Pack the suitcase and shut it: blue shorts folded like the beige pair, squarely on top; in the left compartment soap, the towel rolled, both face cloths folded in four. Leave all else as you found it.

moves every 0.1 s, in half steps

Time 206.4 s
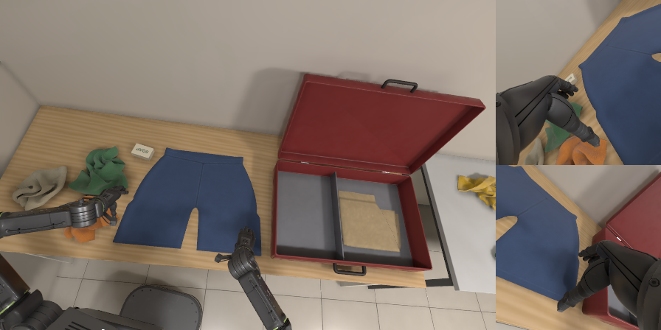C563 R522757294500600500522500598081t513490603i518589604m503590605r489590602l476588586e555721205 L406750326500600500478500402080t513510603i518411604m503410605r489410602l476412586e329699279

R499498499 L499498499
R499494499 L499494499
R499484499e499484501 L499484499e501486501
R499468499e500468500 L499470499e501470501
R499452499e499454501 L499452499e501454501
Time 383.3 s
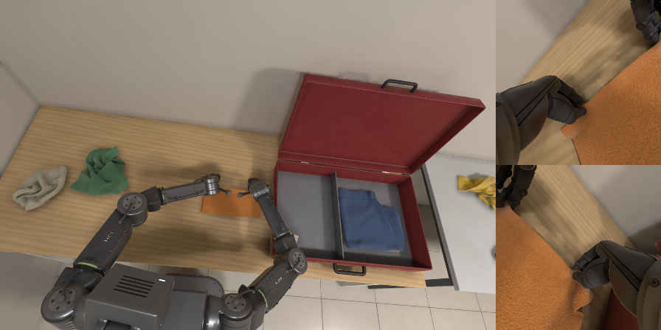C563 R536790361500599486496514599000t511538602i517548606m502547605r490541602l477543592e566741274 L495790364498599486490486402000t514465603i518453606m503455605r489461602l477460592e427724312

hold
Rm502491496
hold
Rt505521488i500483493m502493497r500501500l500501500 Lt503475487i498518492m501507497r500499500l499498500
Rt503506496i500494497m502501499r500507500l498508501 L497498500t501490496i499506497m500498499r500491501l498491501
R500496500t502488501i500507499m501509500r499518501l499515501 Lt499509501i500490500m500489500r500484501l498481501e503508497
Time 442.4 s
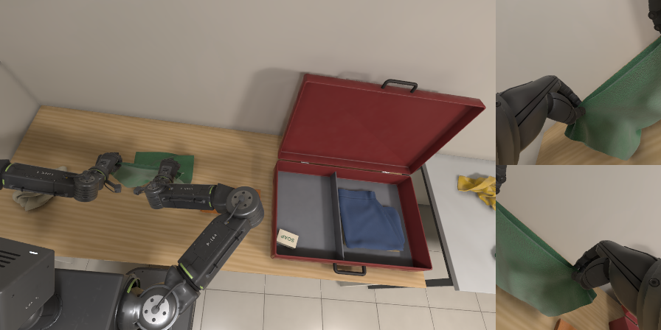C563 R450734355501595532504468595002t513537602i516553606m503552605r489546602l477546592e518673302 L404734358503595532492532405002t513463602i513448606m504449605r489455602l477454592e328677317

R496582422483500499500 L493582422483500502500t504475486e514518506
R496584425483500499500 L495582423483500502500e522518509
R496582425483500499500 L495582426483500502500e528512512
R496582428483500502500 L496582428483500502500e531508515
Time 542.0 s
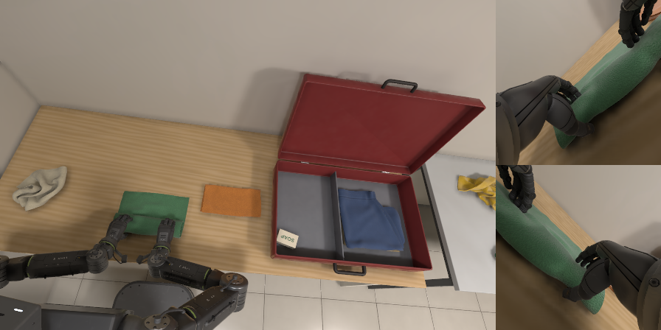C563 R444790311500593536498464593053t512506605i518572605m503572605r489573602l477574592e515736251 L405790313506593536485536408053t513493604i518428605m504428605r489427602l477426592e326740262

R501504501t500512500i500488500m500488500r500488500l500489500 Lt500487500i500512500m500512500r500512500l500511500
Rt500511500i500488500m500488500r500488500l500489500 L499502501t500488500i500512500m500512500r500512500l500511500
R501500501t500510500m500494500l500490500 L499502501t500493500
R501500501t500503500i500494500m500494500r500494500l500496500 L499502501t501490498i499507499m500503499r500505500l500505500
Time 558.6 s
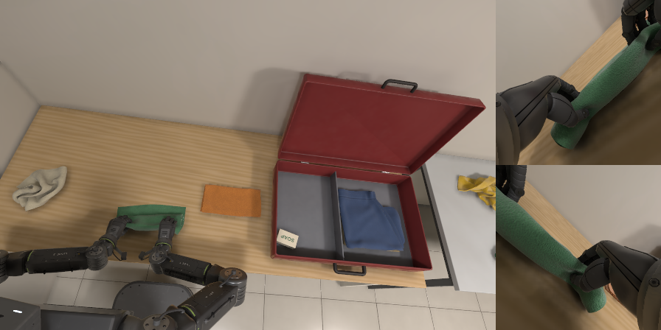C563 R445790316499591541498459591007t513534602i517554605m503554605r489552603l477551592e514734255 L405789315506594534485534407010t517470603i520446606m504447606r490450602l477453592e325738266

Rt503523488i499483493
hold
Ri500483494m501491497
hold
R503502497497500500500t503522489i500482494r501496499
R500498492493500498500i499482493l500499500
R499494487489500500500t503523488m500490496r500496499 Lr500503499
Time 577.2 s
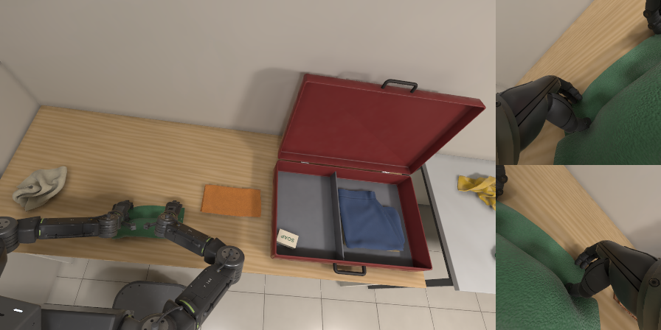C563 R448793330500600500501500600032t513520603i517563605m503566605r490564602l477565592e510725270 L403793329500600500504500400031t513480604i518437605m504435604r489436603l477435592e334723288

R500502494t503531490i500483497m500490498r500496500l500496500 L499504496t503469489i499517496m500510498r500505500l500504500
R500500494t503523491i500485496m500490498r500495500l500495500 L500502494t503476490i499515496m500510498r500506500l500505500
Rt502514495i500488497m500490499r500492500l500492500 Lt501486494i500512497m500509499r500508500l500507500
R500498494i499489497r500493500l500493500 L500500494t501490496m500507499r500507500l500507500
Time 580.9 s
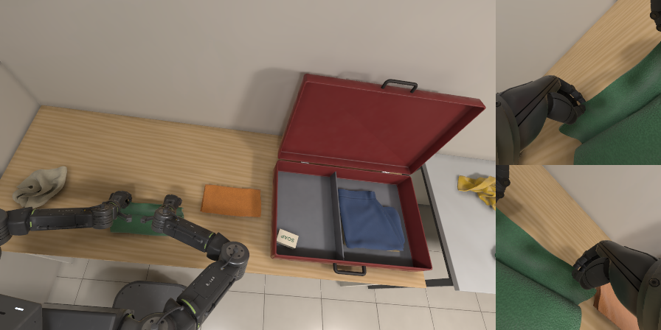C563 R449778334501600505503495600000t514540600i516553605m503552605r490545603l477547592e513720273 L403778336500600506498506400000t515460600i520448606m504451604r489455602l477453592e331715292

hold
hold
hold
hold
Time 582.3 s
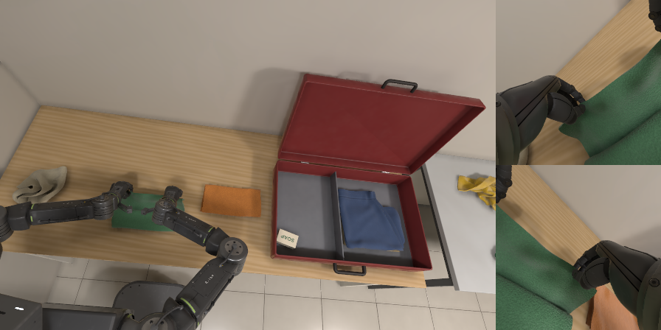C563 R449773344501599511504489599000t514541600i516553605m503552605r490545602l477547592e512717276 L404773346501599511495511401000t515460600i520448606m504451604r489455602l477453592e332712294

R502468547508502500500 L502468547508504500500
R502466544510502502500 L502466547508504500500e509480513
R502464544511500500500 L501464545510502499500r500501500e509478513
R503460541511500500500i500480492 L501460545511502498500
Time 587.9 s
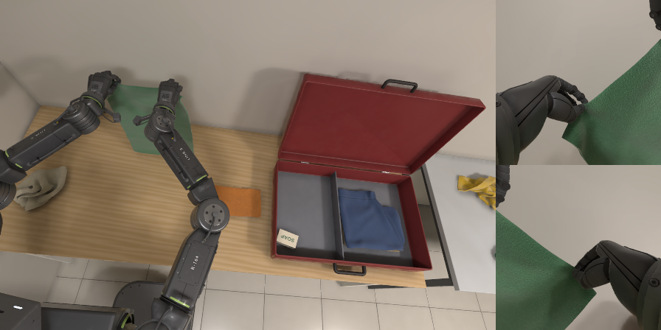C563 R453676404503572569503430572000t514541600i513553605m503551605r490545602l477547592e494680296 L407676407506572569494570428000t514459601i524452606m502452605r489458602l477456592e350674306

hold
hold
hold
hold
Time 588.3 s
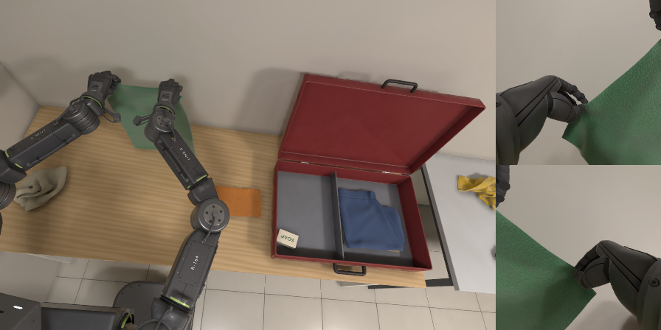C563 R453676404503572569503430572000t514541600i513553605m503551605r490545602l477547592e494680296 L407676407506572569494570428000t514459601i524452606m502452605r489458602l477456592e350674306

hold
hold
Lm502510496
hold
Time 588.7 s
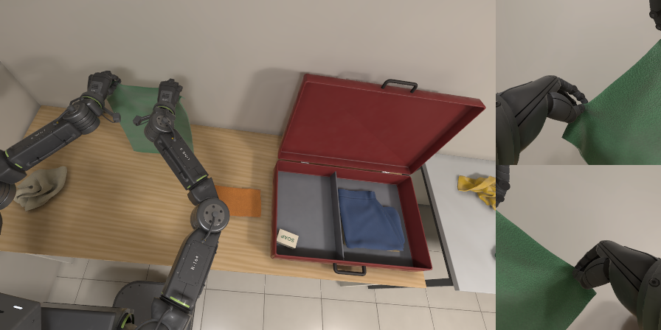C563 R453676404503572569503430572000t514541600i513553605m503551605r490545602l477547592e494680296 L407676407506572569494570428000t514459601i524452606m503452605r489458602l477456592e350674306

hold
Lt502479488
hold
hold
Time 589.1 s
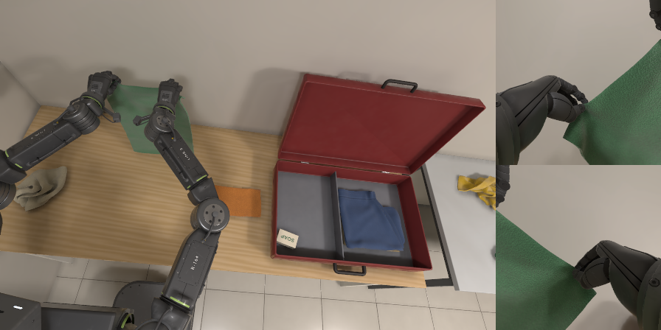C563 R453676404503572569503430572000t514541600i513553605m503551605r490545602l477547592e494680296 L407676407506572569494570428000t515458601i524452606m504452606r489458602l477456592e350674306

Li493517492m500510495l500501500
hold
hold
Li492516493
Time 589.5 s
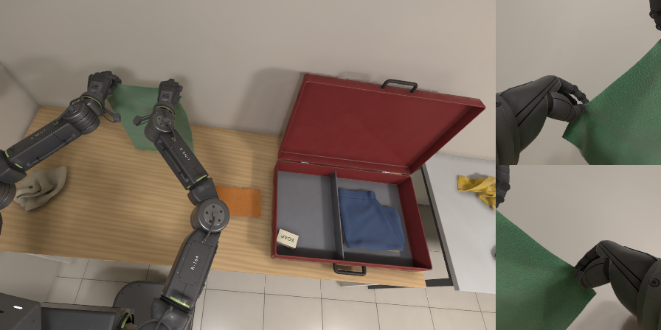C563 R453676404503572569503430572000t514541600i513553605m503551605r490545602l477547592e494680296 L407676407506572569494570428000t515458601i525453605m504452606r489458602l476457592e350674306

hold
hold
Lt502479487r500501500
Lm500511495
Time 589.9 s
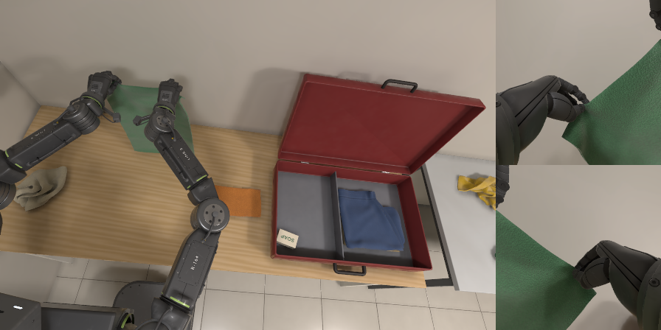C563 R453676404503572569503430572000t514541600i513553605m503551605r490545602l477547592e494680296 L407676407506572569494570428000t515459601i525454605m504452606r489458602l477457592e350674306

hold
hold
hold
hold
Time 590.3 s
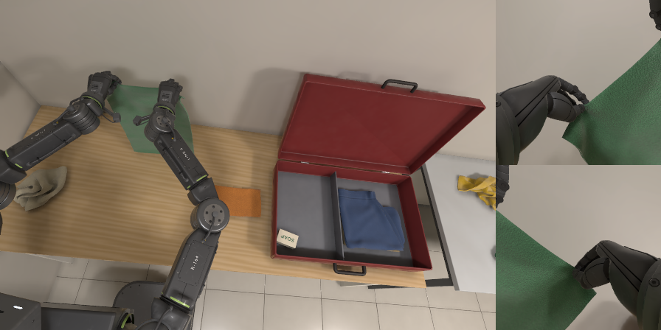C563 R453676404503572569503430572000t514541600i513553605m503551605r490545602l477547592e494680296 L407676407506572569494570428000t514459601i525454605m502452606r489459602l477457592e350674306

hold
hold
hold
hold
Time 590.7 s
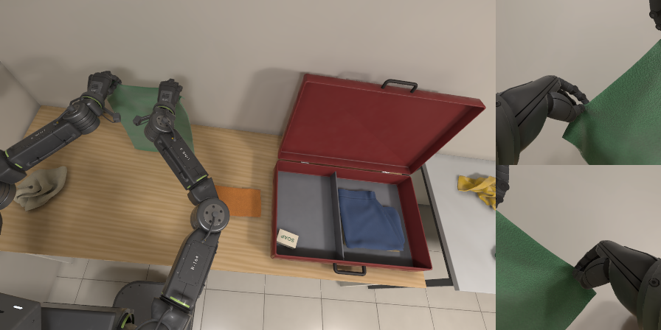C563 R453676404503572569503430572000t514541600i513553605m503551605r490545602l477547592e494680296 L407676407506572569494570428000t514459601i525454605m502452606r489459602l477457592e350674306

hold
hold
hold
hold
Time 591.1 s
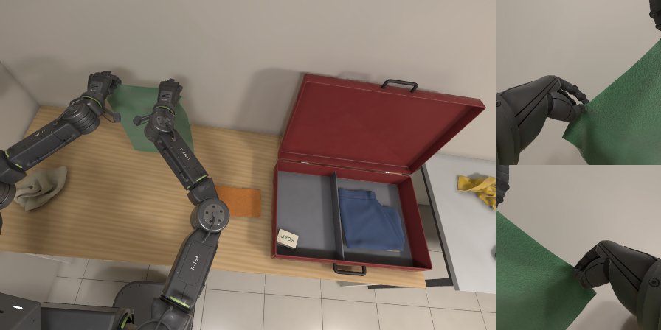C563 R453676404503572569503430572000t514541600i513553605m503551605r490545602l477547592e494680296 L407676407506572569494570428000t514459601i525454605m502452606r489459602l477457592e350674306

hold
hold
hold
R500484497503500500500 L499484496
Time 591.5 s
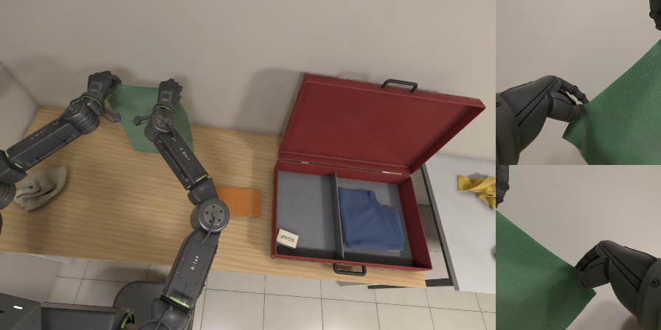C563 R453676404503572569503430572000t514541600i513553605m503551605r490545602l477547592e494680296 L407676407506572569494570428000t514459601i525454605m502452606r489459602l477457592e350674306

R500468497504500499500 L499468496503500500500
R499454496506500500500 L499456496506500500500
R500450494506502500500 L499452496507500499500
R500450494506502500500 L499450496507500499500
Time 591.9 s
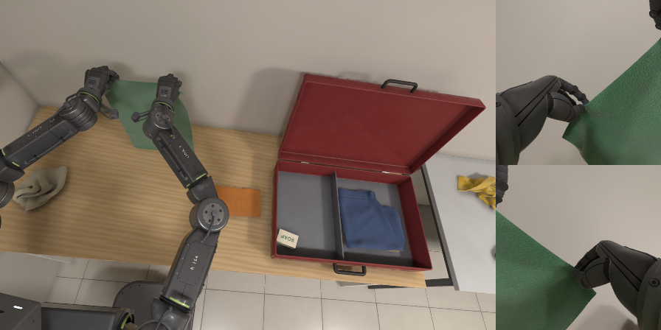C563 R453670404503570571503429570000t514541600i513553605m503551605r490545602l477547592e493678297 L407670407506570571495571430000t514459601i525454605m502452606r489459602l477457592e351672306

R499452496507500499500 L499452496507500499500
R499466496 L500464494
hold
hold
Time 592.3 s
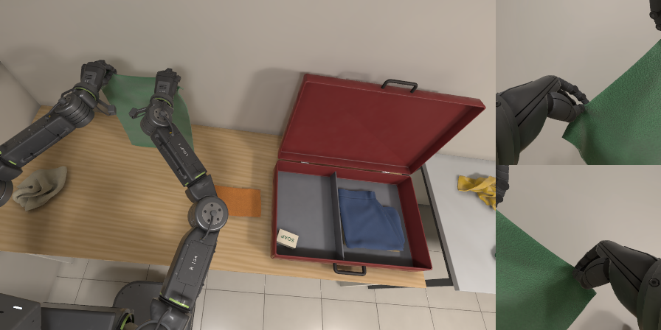C563 R453665404504568573503427568000t514541600i513553605m503551605r490545602l477547592e492676297 L407665407506568573495573432000t514458601i525454605m502452606r489459602l477457592e351670306

L500496497
hold
hold
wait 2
B502500500
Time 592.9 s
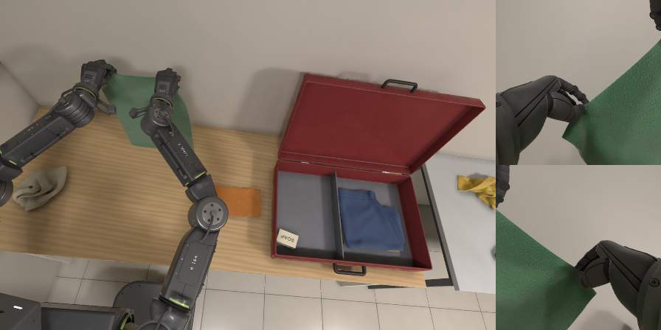C563 R453665404504568573503427568000t514541600i513553605m503551605r490545602l477547592e492676297 L407665407506568573495573432000t514458601i525454605m502452606r489459602l477457592e351670306

B509500500
B520500500
B529500500
B533500500
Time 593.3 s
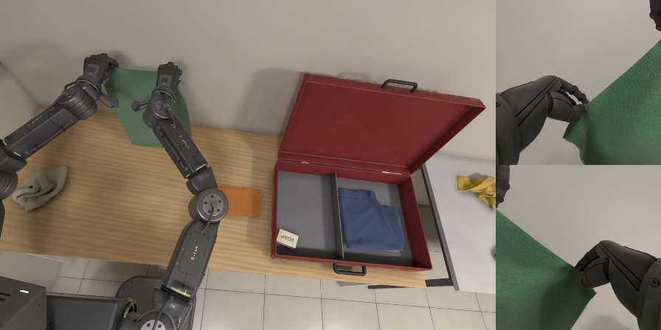C563 R453665413503568573503427568000t514541600i513553605m503551605r490545602l477547592e492676304 L408665416506568573495573432000t514458601i525454605m502452606r489459602l477457592e352670313

B528500500
B517500500
hold
hold
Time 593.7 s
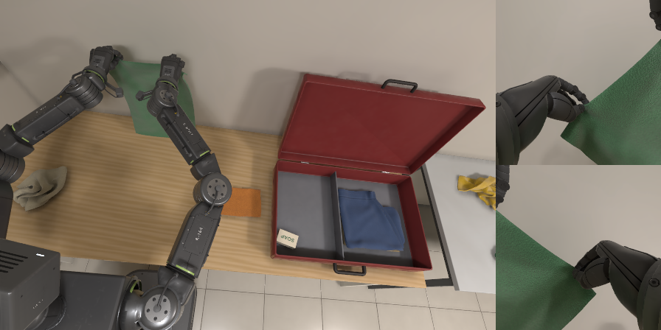C563 R454665420503568573503427568000t514541600i513553605m503551605r490545602l477547592e494676312 L408665423506568573495573432000t514458601i525454605m502452606r489459602l477457592e352670321

hold
hold
hold
hold
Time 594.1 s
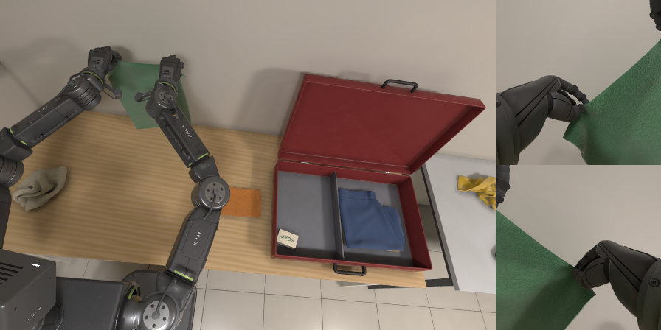C563 R454665419504568573503427568000t514541600i513553605m503551605r490545602l477547592e493676312 L408665422506568573495573432000t514458601i525454605m502452606r489459602l477457592e353670321

hold
hold
hold
hold
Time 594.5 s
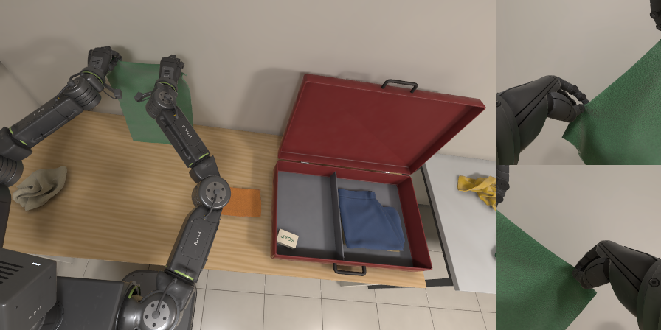C563 R454664419504568573503427568000t514541600i513553605m503551605r490545602l477547592e493676312 L408664422506568573495573432000t514458601i525454605m502452606r489459602l477457592e352670321

hold
hold
hold
hold
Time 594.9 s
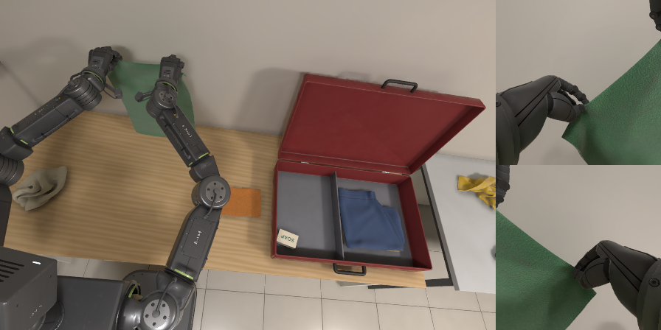C563 R454665419504568573503427568000t514541600i513553605m503551605r490545602l477547592e493676312 L408665422506568573495573432000t514458601i525454605m502452606r489459602l477457592e352670321

hold
hold
hold
hold
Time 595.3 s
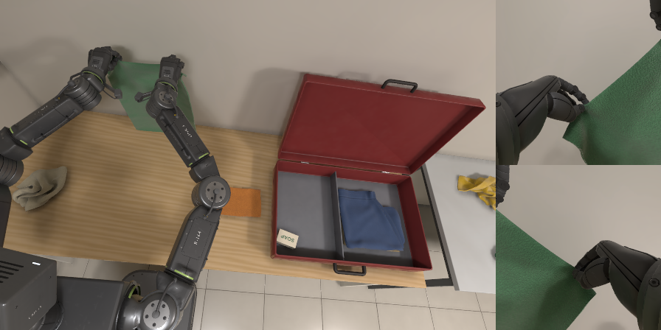C563 R454665419504568573503427568000t514541600i513553605m503551605r490545602l477547592e493676312 L408665422506568573495573432000t514458601i525454605m502452606r489459602l477457592e352670321

hold
hold
hold
hold
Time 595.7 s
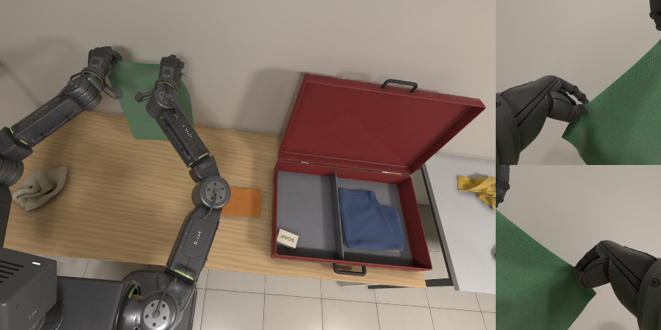C563 R454665419504568573503427568000t514541600i513553605m503551605r490545602l477547592e493676312 L408665422506568573495573432000t514458601i525454605m502452606r489459602l477457592e352670321

hold
hold
hold
hold
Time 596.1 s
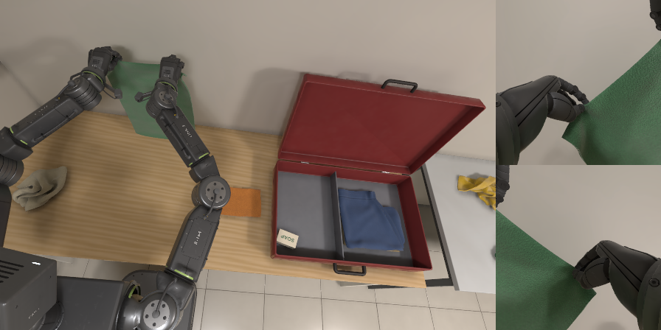C563 R454665419504568573503427568000t514541600i513553605m503551605r490545602l477547592e493676312 L408665422506568573495573432000t514458601i525454605m502452606r489459602l477457592e352670321

hold
hold
hold
hold
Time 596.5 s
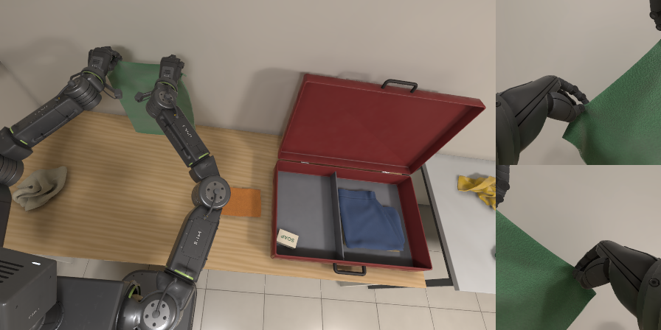C563 R454665419504568573503427568000t514541600i513553605m503551605r490545602l477547592e493676312 L408665422506568573495573432000t514458601i525454605m502452606r489459602l477457592e352670321

hold
hold
hold
hold
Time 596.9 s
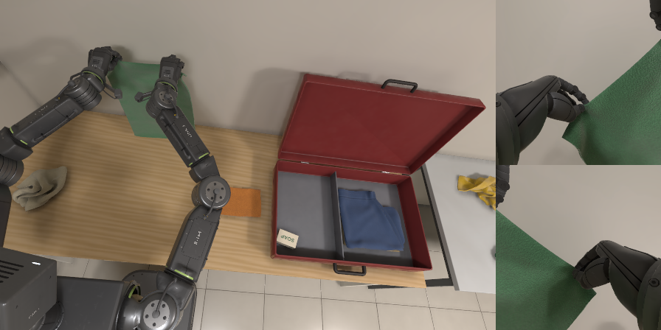C563 R454665419504568573503427568000t514541600i513553605m503551605r490545602l477547592e493676312 L408665422506568573495573432000t514458601i525454605m502452606r489459602l477457592e352670321

hold
hold
hold
hold
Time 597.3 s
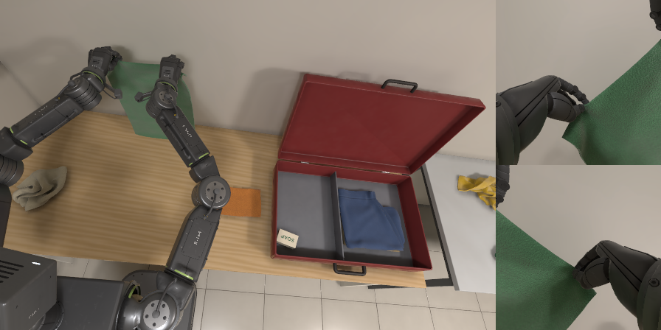C563 R454665419504568573503427568000t514541600i513553605m503551605r490545602l477547592e493676312 L408665422506568573495573432000t514458601i525454605m502452606r489459602l477457592e352670321

hold
hold
hold
hold
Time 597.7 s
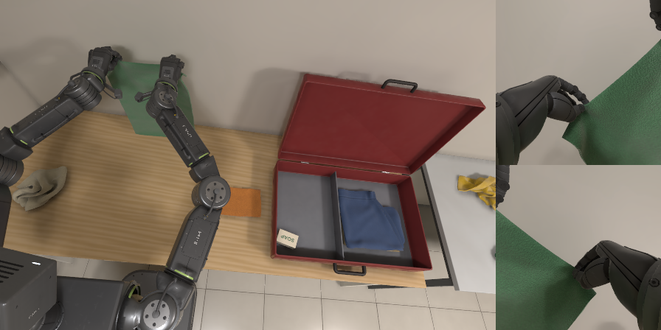C563 R454665419504568573503427568000t514541600i513553605m503551605r490545602l477547592e493676312 L408665422506568573495573432000t514458601i525454605m502452606r489459602l477457592e352670321

hold
hold
hold
hold
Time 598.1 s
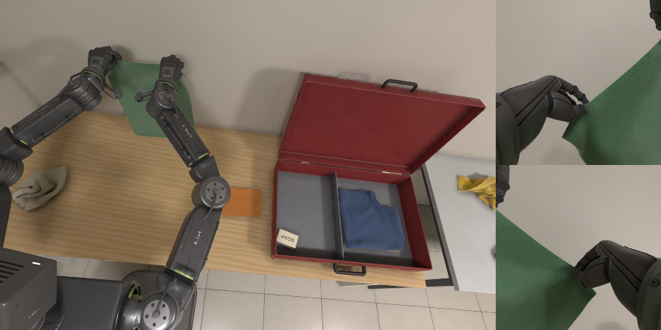C563 R454665419504568573503427568000t514541600i513553605m503551605r490545602l477547592e493676312 L408665422506568573495573432000t514458601i525454605m502452606r489459602l477457592e352670321

hold
hold
hold
hold
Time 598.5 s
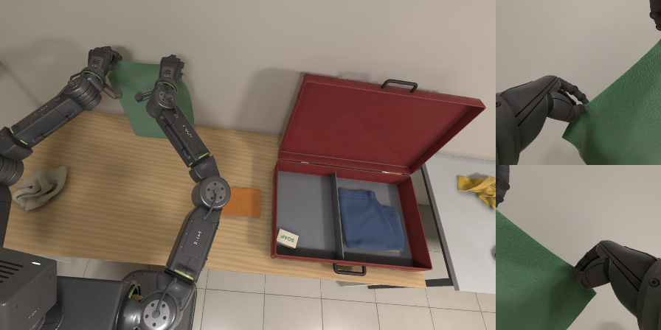C563 R454665419504568573503427568000t514541600i513553605m503551605r490545602l477547592e493676312 L408665422506568573495573432000t514458601i525454605m502452606r489459602l477457592e352670321

hold
hold
hold
hold
